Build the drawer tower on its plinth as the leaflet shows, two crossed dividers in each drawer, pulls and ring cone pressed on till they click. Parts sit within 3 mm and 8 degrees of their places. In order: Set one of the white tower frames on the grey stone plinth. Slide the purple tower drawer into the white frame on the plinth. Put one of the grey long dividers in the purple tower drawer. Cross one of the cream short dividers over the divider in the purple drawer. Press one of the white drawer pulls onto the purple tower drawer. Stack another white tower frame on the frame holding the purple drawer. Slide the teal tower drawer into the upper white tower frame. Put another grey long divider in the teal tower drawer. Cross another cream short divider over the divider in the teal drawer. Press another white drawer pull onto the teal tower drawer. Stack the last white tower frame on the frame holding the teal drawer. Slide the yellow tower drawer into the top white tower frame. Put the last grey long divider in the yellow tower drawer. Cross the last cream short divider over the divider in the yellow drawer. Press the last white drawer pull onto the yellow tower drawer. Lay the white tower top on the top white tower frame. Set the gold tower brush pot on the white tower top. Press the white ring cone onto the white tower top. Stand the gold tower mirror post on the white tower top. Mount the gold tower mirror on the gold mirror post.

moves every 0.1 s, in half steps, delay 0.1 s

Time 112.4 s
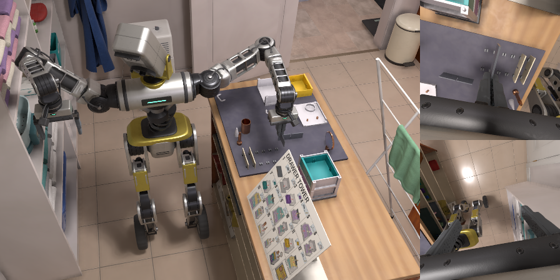C547 R374776515500600500402500480110e341743574 L574843580500600499402500480002e559787651

L586498424496498498500
L588504422
L588504424496500496500
L588504424496498496500
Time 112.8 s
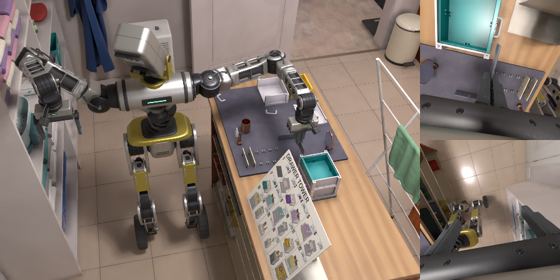C547 R374776515500600500402500480110e341744574 L591841564500600497402499479002e568792633

L584506428496498496500
L564520444
L542536462498500498500
L522542480
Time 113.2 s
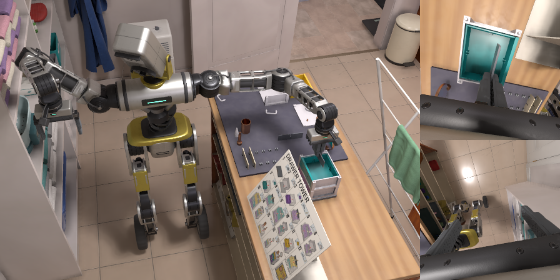C547 R374776515500600500402500480110e341744574 L608843550500600495402499478002e572800615

L510540494498500498500
L502526500
hold
hold
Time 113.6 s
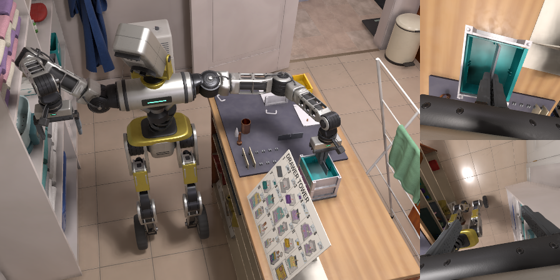C547 R374776515500600500402500480110e341744574 L610850547501600493402500478002e572801612

L500500500
hold
L500504500
L500508500500500498500
L500510500
